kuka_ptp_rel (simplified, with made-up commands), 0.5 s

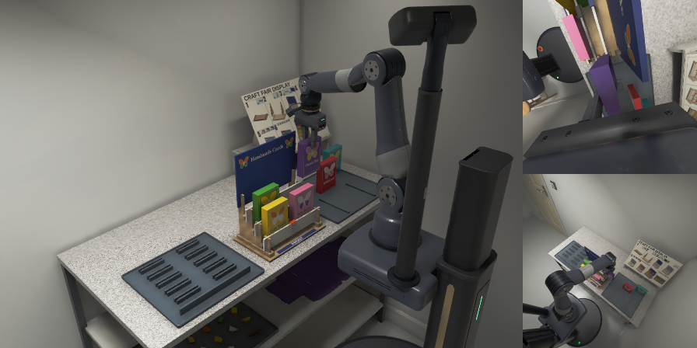R joints 10 23 84 0 74 -100, 481 -76 1105, 0 0 -100, 100 -1 0, 27. Torso joints 548. Base. Camera -543 1163 1821, 64 -62 -46, -70 -71 -2

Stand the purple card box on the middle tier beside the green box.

PTP_REL {A1 -11.15, A2 -2.36, A3 4.03, A4 -0.02, A5 -1.68, A6 11.16}
GRIP(0.9)
